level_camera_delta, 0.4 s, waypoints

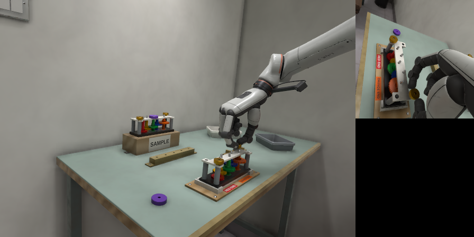R 199 190 652, 0 100 0, -97 0 -25, 1, tips 10 50 154, 39 82 156, 9 63 100, -14 59 89, -30 58 80. Base. Camera 1065, 1 17 99, 100 -7 0

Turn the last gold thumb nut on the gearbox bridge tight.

R500500500500500500499t507502499i494497498m500500500r500500501l500500501 B500500500
